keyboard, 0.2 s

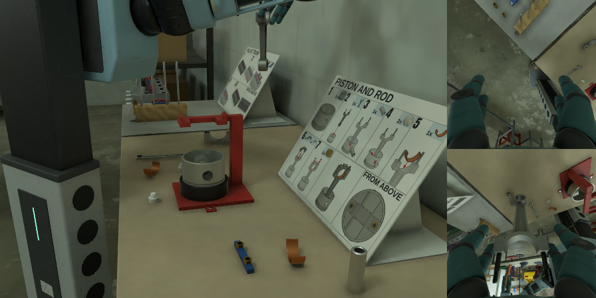R 131 8 1145, -48 87 13, -28 0 -96, 102, tips 19 -59 131, 19 59 131, -19 51 132, -19 -52 132. L -417 -4 1426, 0 100 -1, 84 0 -54, 112, tips 19 66 131, 19 -66 131, -19 -66 131, -19 66 131. Base. Camera 416, 0 33 95, 100 0 0

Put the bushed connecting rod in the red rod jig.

R> a1 r1 s1 L> a1 s1 B -34 2 -3.5
